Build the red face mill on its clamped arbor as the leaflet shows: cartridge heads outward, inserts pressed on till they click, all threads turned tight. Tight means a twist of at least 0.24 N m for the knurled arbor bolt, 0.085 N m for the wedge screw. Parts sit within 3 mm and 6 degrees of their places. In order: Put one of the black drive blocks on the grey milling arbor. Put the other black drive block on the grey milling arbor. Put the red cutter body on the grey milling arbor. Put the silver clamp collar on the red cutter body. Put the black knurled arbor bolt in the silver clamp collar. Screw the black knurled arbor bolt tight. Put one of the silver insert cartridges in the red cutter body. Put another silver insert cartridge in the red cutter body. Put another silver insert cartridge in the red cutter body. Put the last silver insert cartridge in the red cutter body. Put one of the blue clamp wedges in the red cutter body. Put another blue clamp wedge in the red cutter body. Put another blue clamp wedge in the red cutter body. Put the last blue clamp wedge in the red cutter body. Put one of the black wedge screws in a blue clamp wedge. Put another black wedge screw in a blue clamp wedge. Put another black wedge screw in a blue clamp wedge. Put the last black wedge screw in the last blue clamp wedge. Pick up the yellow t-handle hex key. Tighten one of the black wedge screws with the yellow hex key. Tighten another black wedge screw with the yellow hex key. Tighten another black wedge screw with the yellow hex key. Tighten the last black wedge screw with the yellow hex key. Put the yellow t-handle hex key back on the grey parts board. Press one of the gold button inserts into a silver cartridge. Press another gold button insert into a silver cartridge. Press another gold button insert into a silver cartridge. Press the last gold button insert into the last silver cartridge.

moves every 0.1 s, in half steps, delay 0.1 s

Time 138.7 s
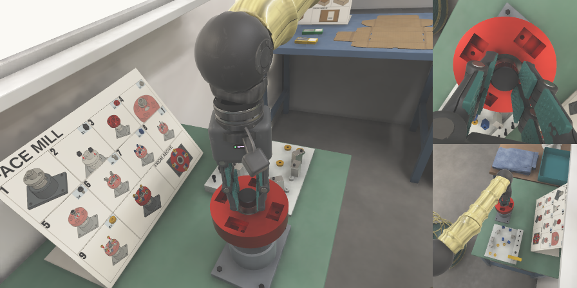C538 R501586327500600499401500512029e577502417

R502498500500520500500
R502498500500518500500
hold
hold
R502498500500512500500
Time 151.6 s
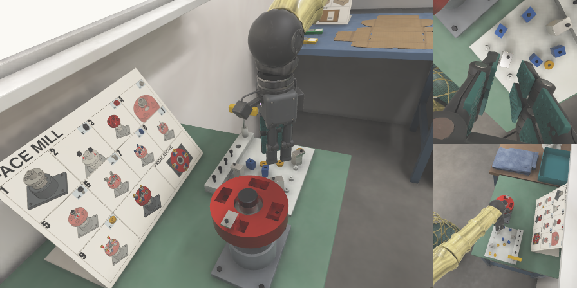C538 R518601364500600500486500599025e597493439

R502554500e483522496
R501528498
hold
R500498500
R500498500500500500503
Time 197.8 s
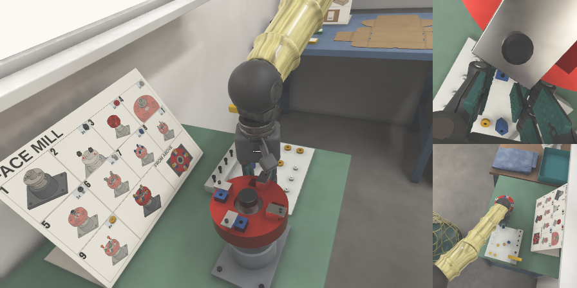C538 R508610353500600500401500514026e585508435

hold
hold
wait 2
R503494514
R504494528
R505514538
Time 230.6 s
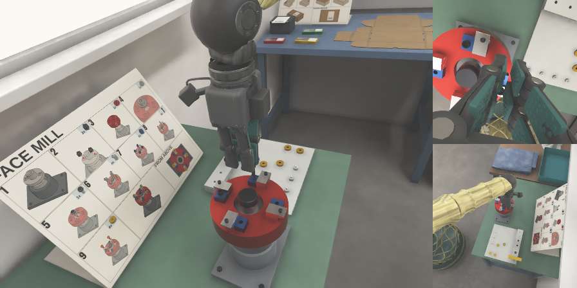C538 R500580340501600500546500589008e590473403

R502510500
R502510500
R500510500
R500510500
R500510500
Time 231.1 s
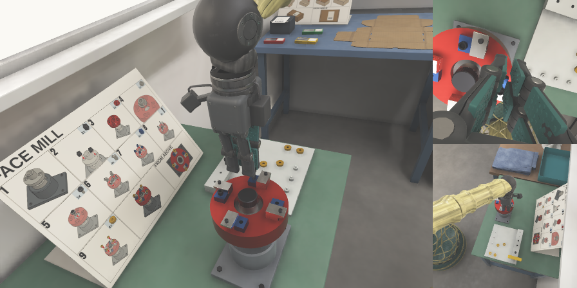C538 R500583341501600500546500589008e589473403

R500508500
R500508498
R500510498e497508503
R500508500e497506505
Re499502502
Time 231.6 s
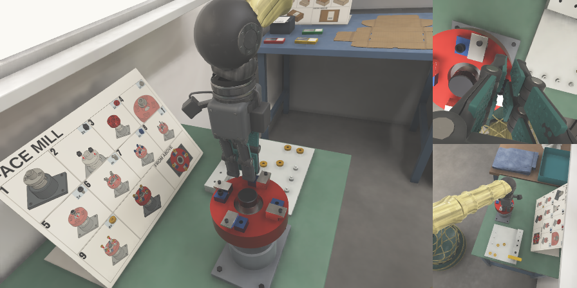C538 R500586340501600500546500589008e588475403

hold
hold
R502500501500498500510
R502500501500498500508
hold
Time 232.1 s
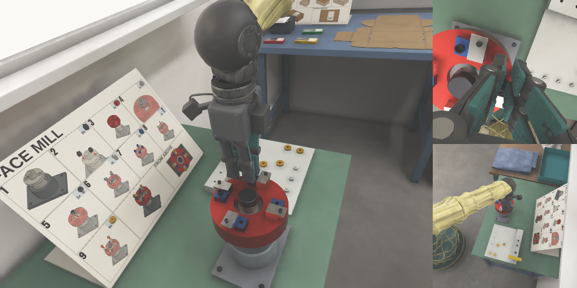C538 R500586341501600500545500589019e588475403

hold
hold
hold
hold
hold
R500468500500502500500
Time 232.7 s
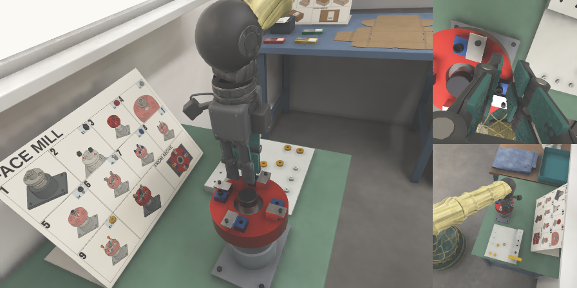C538 R500586341501600500545500589016e588475404

R498444509500504500500
R495464540500518502500e519486518
R491504574500532500500e514500532
R486532591500538500500e508508535
R487540595500538500500e506512534
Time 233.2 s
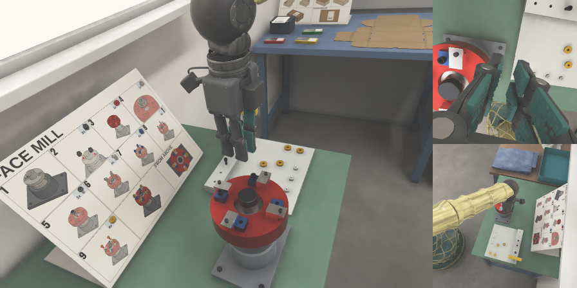C538 R498583357500600500566500576016e593472409

R491542593500538500500e503514530
R489542593502540500500e503516530
R489546593502540500500
R489546593500538500500
R488542591500538500500
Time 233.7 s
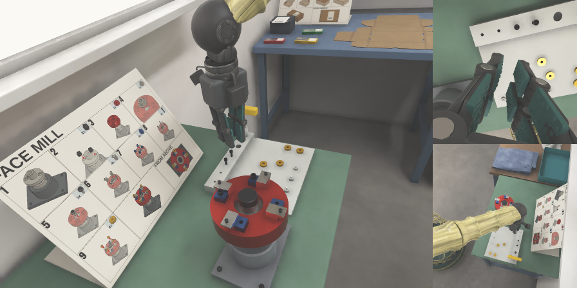C538 R495594380501600500587499550016e593477417

R488542591500538502500e498522527
R490550580502534501500e494528526
R493558567502528500500
R496554536500516500500
R498546511
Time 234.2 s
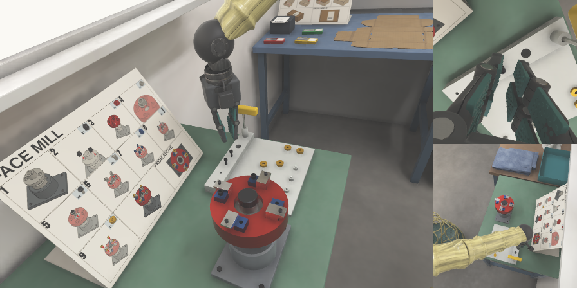C538 R492609400501600499597499523016e590485423

R500524500
hold
hold
R500500498500500500503
hold
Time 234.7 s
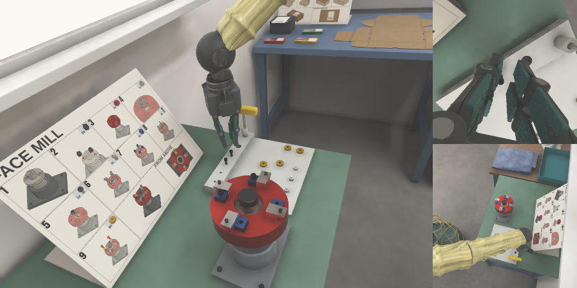C538 R492611399501600500597500523017e589486423

hold
hold
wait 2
R500512502502500501500
R501524504
R500526500
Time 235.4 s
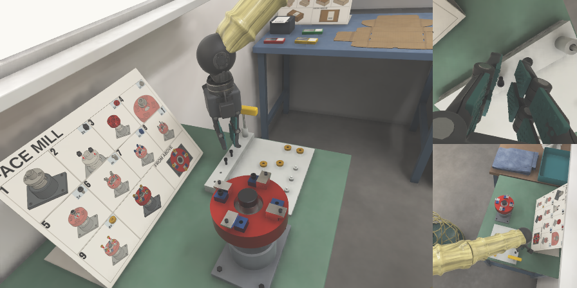C538 R492614400500600500597500523019e588487422

R500520500
R500510500
hold
hold
R500500500500502500480
hold
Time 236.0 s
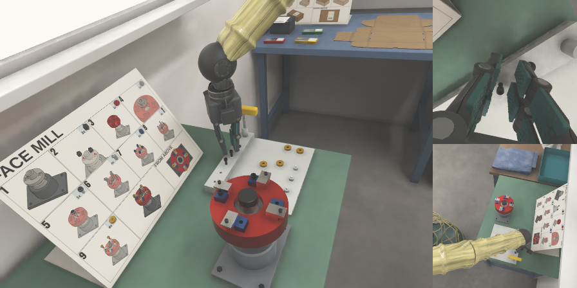C538 R492617400500600500597500523016e587489422

R500500500500500500500
Re502504508
hold
hold
hold
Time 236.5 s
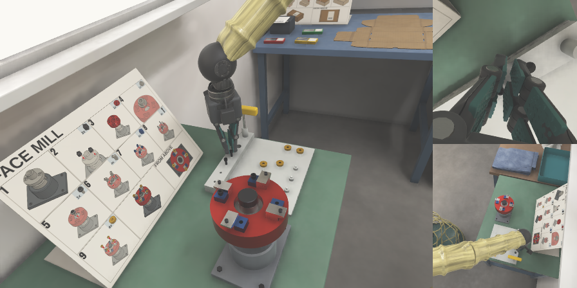C538 R492617400500600500597500523008e587489423

R500492498
R500484500
R502474500
R502466500
R500448498
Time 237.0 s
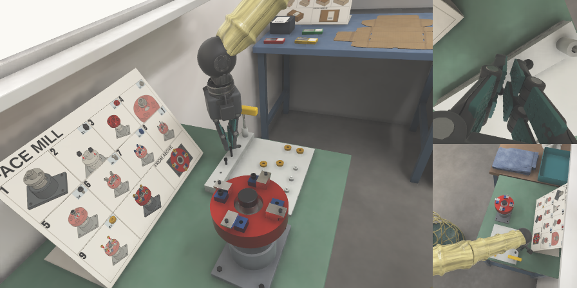C538 R492612400500600500597500523008e589486423

R502432491500502500500e522468499
R508418472500508500500e526454488
R516414447500514500500e526444469
R523426421500522498500e522440452
R529444403500526498500e517444439
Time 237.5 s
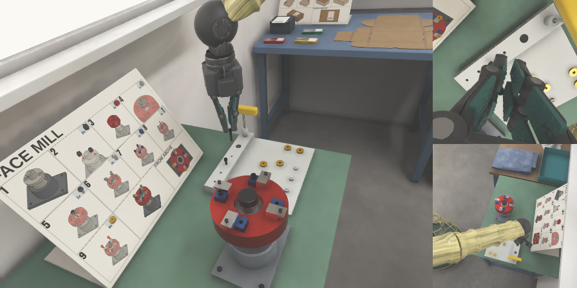C538 R495591389500600500599500512008e596473416

R529456397500528500500e513446433
R531456396500528500500e515448431
R531454396500528498500e516452428
R531456396500530498500e518456428
R531456396498530500500
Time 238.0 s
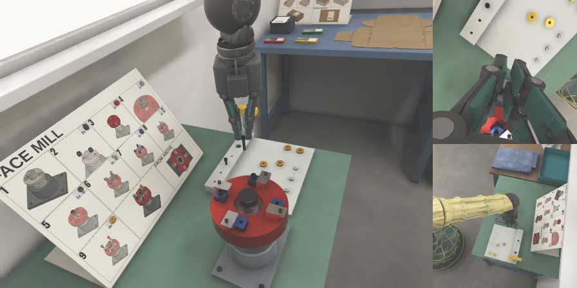C538 R504579361500600501599500485008e601459396

R530456399498528500500
R532456398500528498500e524464425
R529460397500528498500e524468425
R527482405500526500500e516478428
R524510418498522500500
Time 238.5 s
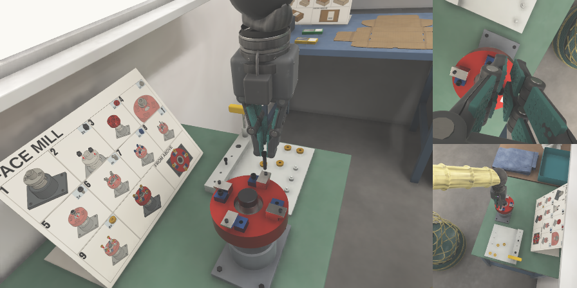C538 R513569334500600501592500460008e607449375

R513536452498514500500
R503548487
R500534502
hold
hold
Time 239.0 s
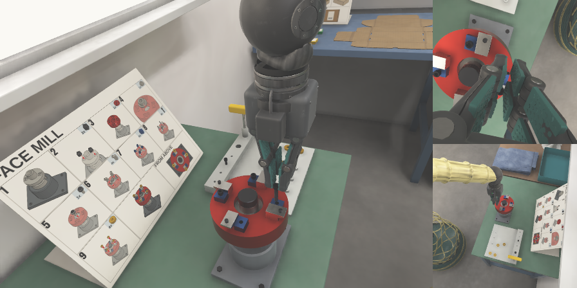C538 R514578328500600500589500454008e604451369

hold
hold
hold
hold
hold
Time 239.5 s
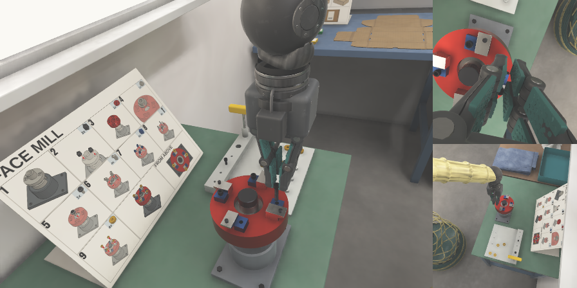C538 R515577328500600500589500454008e604451369

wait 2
R500502500
R502504500
R502506500
R500508500
R500510500
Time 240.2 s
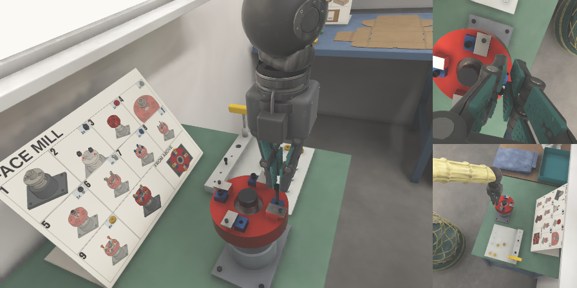C538 R515578328500600500589500454008e604451369

R500512500
R502510500
R502510500
R500510500
R500510500
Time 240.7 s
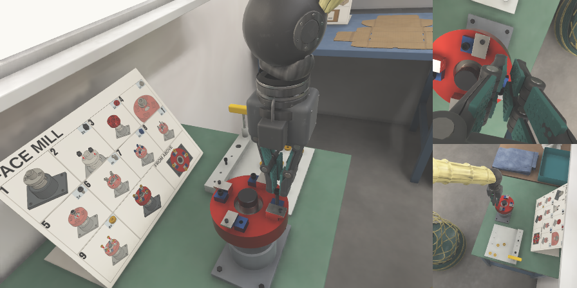C538 R515581328500600500589500454008e603452368

R500510500e493506506
R500510500
R500510500
R500510498
R500510498
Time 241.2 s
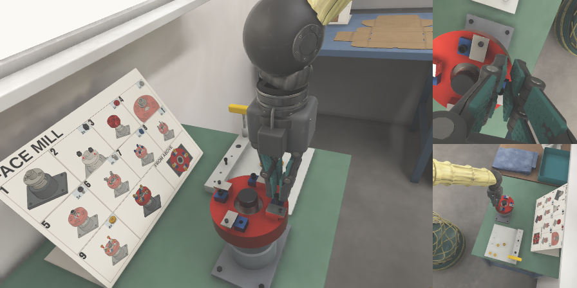C538 R515584328500600500589500454008e601453369

R500510500
hold
R500500500
hold
hold
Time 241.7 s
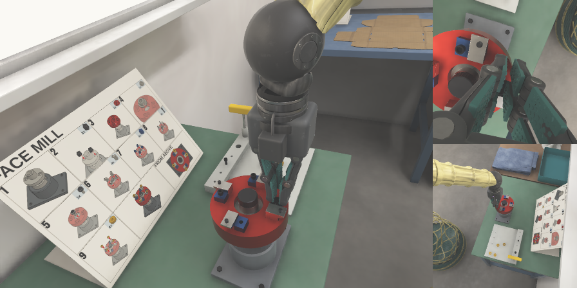C538 R515586328500600500589500454008e601454368

hold
hold
hold
R500500500500500500510
R500500500500500500509
hold
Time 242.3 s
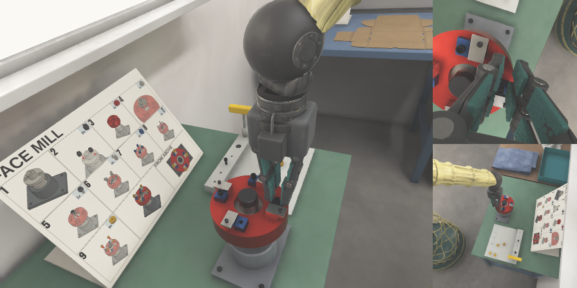C538 R515586328500600500589500454017e601454368

hold
hold
hold
R502466500
R499438506500496500500
R487442532500480500500
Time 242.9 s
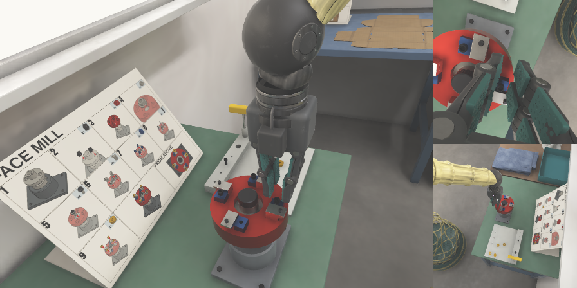C538 R514579328500600500589500455017e604451369

R473472560500462498500e492512574
R459508581500450498500e474532592
R459534590500444500500e466546594
R459540590500442500500e468552592
R459540590502442500500e471556587
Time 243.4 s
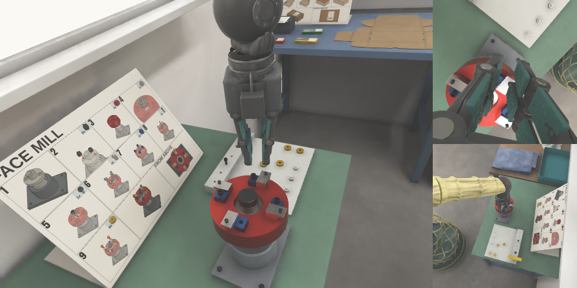C538 R504581351500600500600500506017e598460392

R460542591502442501500e472558584
R459542590500442502500
R459540588500442500500
R459540590502440500500
R459542590500442502500e485566569
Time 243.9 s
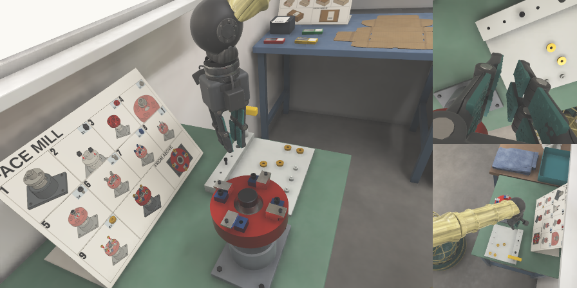C538 R493592374500600500585500553017e591477414

R461544587500444502500e484570565
R469558571500454500500e482566547
R476570549502468500500e478560530
R488568521502482501500
R497552505
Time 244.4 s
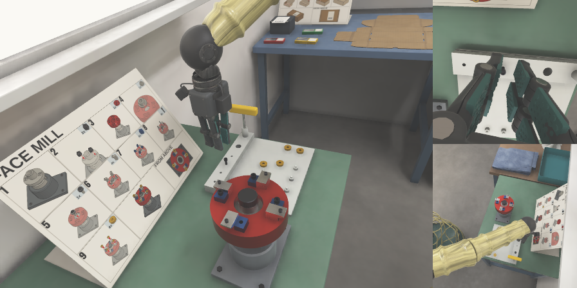C538 R485609390500600500559500580017e586494425

R502526500
hold
R500500498
hold
hold
hold
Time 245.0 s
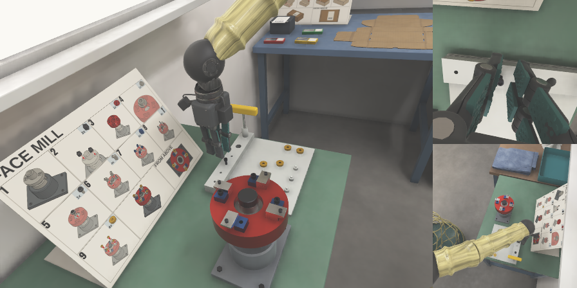C538 R485611390500600500560500580017e585495425

hold
R500512500
R500524500
R500526500
R500520500
R500510498
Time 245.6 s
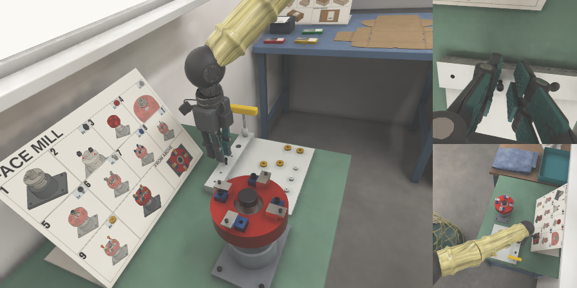C538 R485616390500600500560500580017e584497425

hold
hold
R500498500500500500483
hold
hold
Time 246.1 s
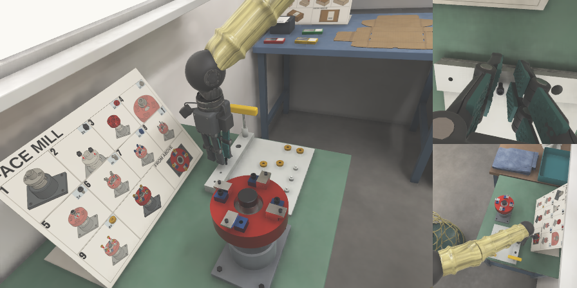C538 R485617390500600500560500580009e583498425

hold
hold
hold
R500492500
R500484500
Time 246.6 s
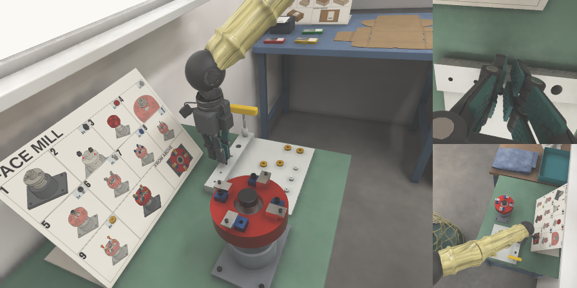C538 R485617390500600500560500580008e584497425

R501474498e508492506
R501468496500496500500
R505460485500480500500
R507454468500460500500
R512450444500434498500e509488502
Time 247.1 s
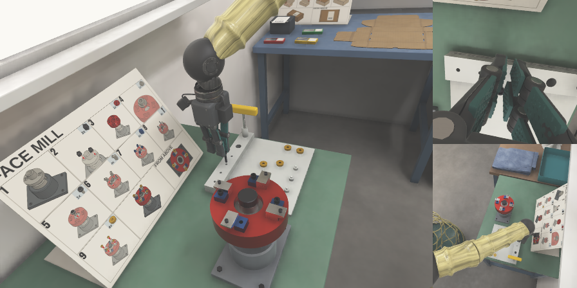C538 R486608388499600500551500586008e586493425

R514452429500416498500e505496503
R515454423500408500500e502498500
R517452422500406500500e500498498
R516450420500404498500e497500495
R516452420500404498500e494502491
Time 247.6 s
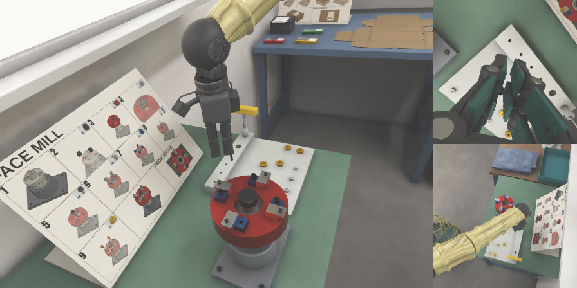C538 R490594368499600500471500596008e587492425

R517456422500404498500e493504489
R515452423500404500500e491504488
R515450423500404500500e489504486
R516452420500404498500e488504482
R516454420500404498500e485506479
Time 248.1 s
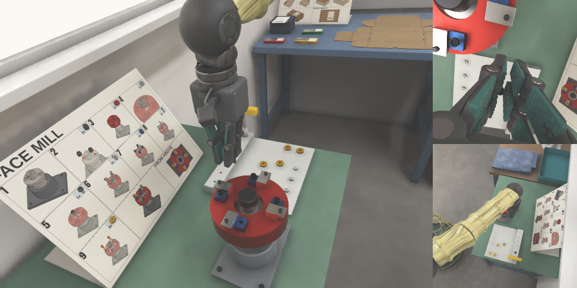C538 R495581347500600500406500535008e584493421

R515454423500406500500e484508477
R515452423500406500500e484508475
R517452422500404498500e481508470
R516452420500404498500e480508466
R515462423500408500500e480510466
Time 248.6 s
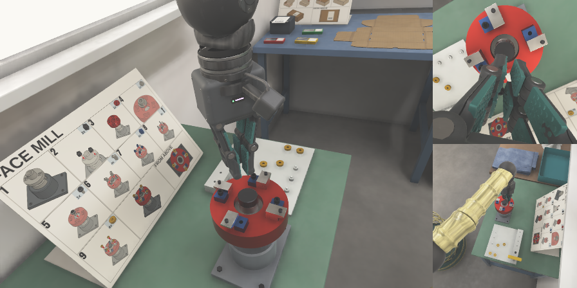C538 R499568326500600500415500447008e579495413

R514506435500422500500e477522472
R510548453500440498500e475536481
R504566474498466499500e480538492
R501558494e488530503
R502532500e495516505
